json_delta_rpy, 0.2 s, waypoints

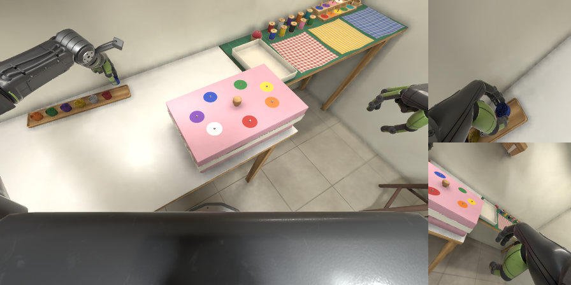R 342 -419 218, 26 1 -96, 93 25 26, 43, tips 15 18 124, 24 76 125, 6 76 125, -10 40 66, -21 39 59. L 626 394 91, 1 1 -100, -92 -40 -1, 26, tips 15 -25 124, 24 -66 126, 6 -67 125, -10 -43 56, -22 -42 51. Base. Head 0 62. Camera 86 0 567, 47 0 -88, 0 -100 0

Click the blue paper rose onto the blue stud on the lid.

{"right": {"position": {"x": -0.1, "y": 0.1, "z": 0.2}, "rotation": {"roll": 0.0, "pitch": -0.1, "yaw": 0.0}, "thumb": {"thumb_x": 0.0, "thumb_y": -0.2, "thumb_z": 0.0}, "index": {"index_x": 0.0, "index_y": 0.1, "index_z": 0.0}, "middle": {"middle_x": 0.0, "middle_y": 0.1, "middle_z": 0.0}, "ring": {"ring_x": 0.0, "ring_y": 0.0, "ring_z": 0.1}, "little": {"little_x": 0.3, "little_y": 0.0, "little_z": 0.1}}, "left": {"position": {"x": -5.3, "y": -15.4, "z": 24.0}, "rotation": {"roll": -0.5, "pitch": 0.0, "yaw": -2.0}, "grip": 0.12, "thumb": {"thumb_x": 3.0, "thumb_y": -27.4, "thumb_z": -9.4}, "index": {"index_x": -2.2, "index_y": 14.2, "index_z": -4.2}, "middle": {"middle_x": -0.8, "middle_y": 13.3, "middle_z": -4.9}, "ring": {"ring_x": -0.2, "ring_y": -0.3, "ring_z": -0.1}, "little": {"little_x": 0.4, "little_y": 0.0, "little_z": -0.1}}, "base": {"forward": 0.1, "left": -0.1, "turn_left": 0.0}}
